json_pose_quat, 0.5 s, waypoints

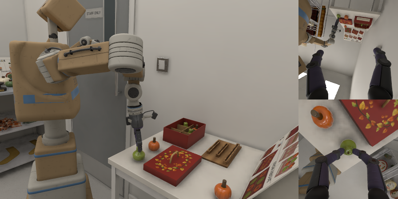R 320 -343 58, 13 -3 -99, -22 -98 0, 18, tips 0 -18 146, 0 17 147. L 333 264 366, 23 -91 -35, 91 32 -26, 126, tips 0 75 146, 0 -74 147. Base. Camera 45 -1024 450, 40 88 -25, 91 -40 5
{"right": {"position": [0.320, -0.343, 0.058], "rotation": [0.010, 0.992, -0.109, 0.066], "gripper": 0.018, "thumb": [0.000, -0.018, 0.146], "index": [0.000, 0.017, 0.147]}, "left": {"position": [0.333, 0.264, 0.366], "rotation": [0.397, 0.410, 0.710, -0.411], "gripper": 0.126, "thumb": [0.000, 0.075, 0.146], "index": [0.000, -0.074, 0.147]}, "base": [0.000, 0.000, 0.000]}

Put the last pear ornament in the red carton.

{"right": {"position": [0.321, -0.342, 0.058], "gripper": 0.001, "thumb": [0.000, -0.009, 0.143], "index": [0.000, 0.004, 0.142]}, "left": {"position": [0.333, 0.264, 0.367], "rotation": [0.397, 0.411, 0.710, -0.411]}}
